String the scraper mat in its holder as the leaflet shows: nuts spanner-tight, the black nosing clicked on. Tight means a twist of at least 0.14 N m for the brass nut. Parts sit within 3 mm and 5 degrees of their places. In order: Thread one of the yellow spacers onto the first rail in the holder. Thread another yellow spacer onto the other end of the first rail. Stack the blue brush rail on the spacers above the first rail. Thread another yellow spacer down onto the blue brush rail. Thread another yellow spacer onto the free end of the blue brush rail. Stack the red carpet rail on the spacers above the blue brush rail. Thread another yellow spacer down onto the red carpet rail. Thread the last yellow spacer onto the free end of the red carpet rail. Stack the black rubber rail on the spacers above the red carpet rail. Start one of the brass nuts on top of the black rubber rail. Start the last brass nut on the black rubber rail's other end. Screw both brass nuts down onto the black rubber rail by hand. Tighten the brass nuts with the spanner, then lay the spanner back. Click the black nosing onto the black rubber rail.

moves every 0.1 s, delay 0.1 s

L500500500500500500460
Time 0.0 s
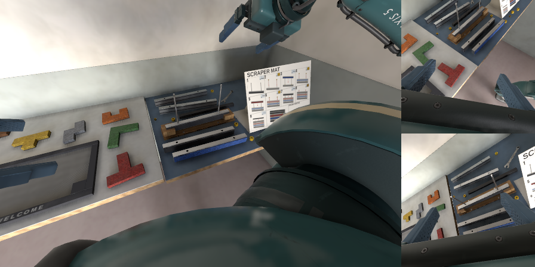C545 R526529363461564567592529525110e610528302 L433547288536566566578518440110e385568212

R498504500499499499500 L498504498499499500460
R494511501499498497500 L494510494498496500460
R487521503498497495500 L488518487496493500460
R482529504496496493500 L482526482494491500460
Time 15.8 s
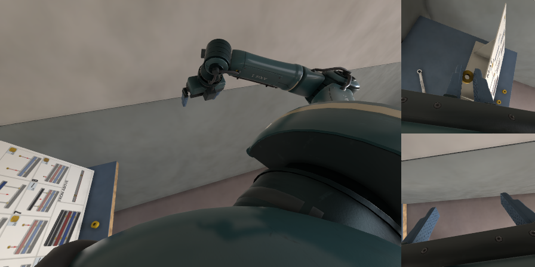C545 R498577369478585548591500542110e583547335 L353571254473574561591500541019e392551151

L545497534500512500500
L544504535500512500500
L542510535500511500500
L541515535500510499500
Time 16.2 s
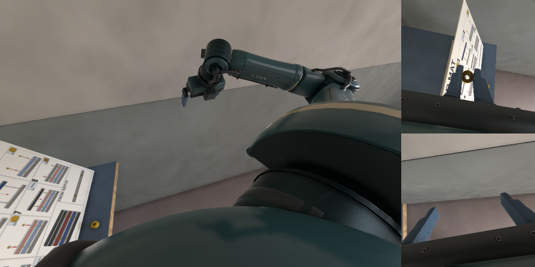C545 R498577369478585548591500542110e583547335 L375571270484575565597500523019e386564168

L540519535500510499500
L539521534500509500500
L536522532500508500500
L532522529500507500500
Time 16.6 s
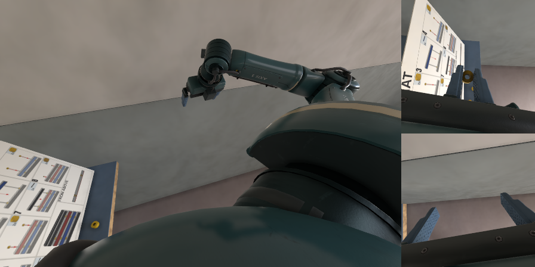C545 R498577369478585548591500542110e583547335 L392580285494575566600500509019e386573183

L524519523501506500500
L516513515501504500500
L508507507
hold
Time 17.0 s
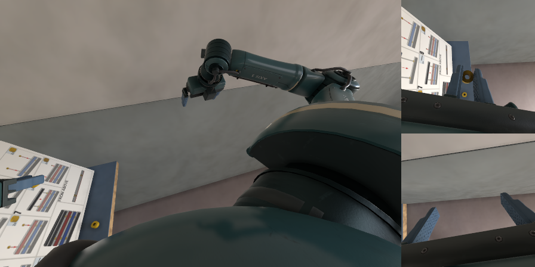C545 R498577369478585547591500542110e583547335 L400585292498574567600500503019e388578189

hold
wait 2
B499500501
B495501509
B487502523
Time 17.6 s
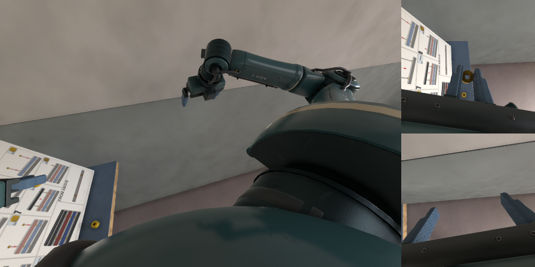C545 R498578369478585547591500542110e583547335 L400586292498574567600500503019e388578189

B478503539
B470504553
B465505563
B462505568
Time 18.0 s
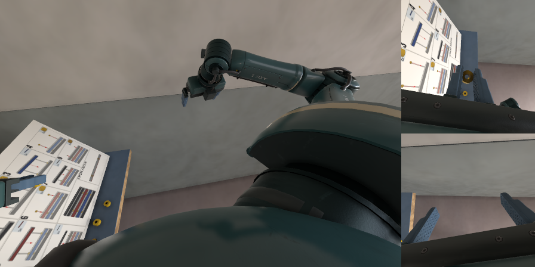C545 R498578369478585547591500542110e583547335 L399586292498574567600500503019e388578189

B461505568
B463505564
B468504557
B475503546
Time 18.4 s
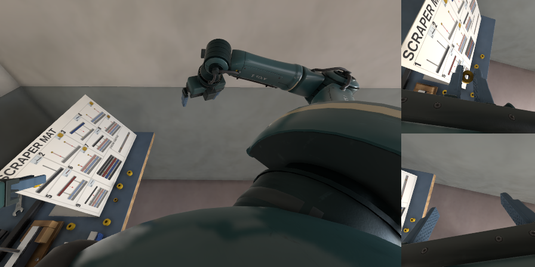C545 R498577369478585548591500542110e583547335 L399585292498574567600500503019e388578190

L500500501499500500500 B483502531
B492501514
B499503507
B501509513
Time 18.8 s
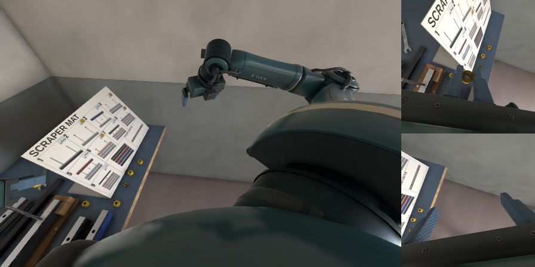C545 R498577369478585548591500542110e582547335 L399585292498574567600500503019e387578189

B499516526
B497522538
B496527548
B496531554
